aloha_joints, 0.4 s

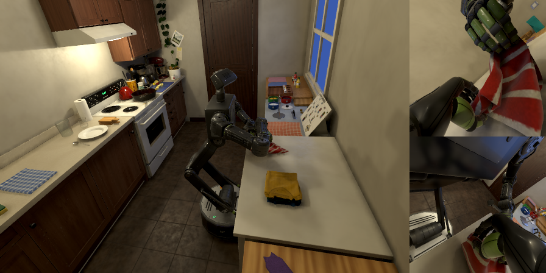R joints 81 36 -90 131 98 -58 -28, 234 -11 933, -2 -1 -100, -48 88 0, 0, tips 17 43 122, 22 59 126, 5 58 124, -13 54 122, -28 56 109. L joints -4 60 -45 132 -36 -14 74, 337 94 854, 45 -45 -77, -55 54 -64, 37, tips 15 -21 124, 21 -73 125, 4 -73 125, -13 -73 122, -28 -75 110. Torso joints 412. Base. Camera 335 -1423 1795, -27 83 -49, 96 25 -11
[-0.067, 1.050, -0.784, 2.306, -0.627, -0.246, 1.288, 0.39, 0.015, -0.021, 0.124, 0.021, -0.073, 0.125, 0.004, -0.073, 0.125, -0.013, -0.073, 0.122, -0.028, -0.075, 0.110, 1.406, 0.621, -1.565, 2.284, 1.708, -1.013, -0.481, 0.00, 0.017, 0.043, 0.122, 0.022, 0.059, 0.126, 0.005, 0.058, 0.124, -0.013, 0.054, 0.122, -0.028, 0.056, 0.109, 0.412, 0.000, 0.000, 0.000]

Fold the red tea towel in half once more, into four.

[-0.067, 1.051, -0.784, 2.306, -0.626, -0.246, 1.288, 0.28, 0.016, -0.030, 0.123, 0.021, -0.067, 0.125, 0.004, -0.070, 0.125, -0.013, -0.066, 0.122, -0.027, -0.068, 0.110, 1.406, 0.621, -1.565, 2.284, 1.708, -1.013, -0.482, 0.00, 0.017, 0.060, 0.115, 0.021, 0.046, 0.121, 0.005, 0.055, 0.123, -0.013, 0.055, 0.122, -0.027, 0.056, 0.109, 0.412, 0.000, 0.000, 0.000]
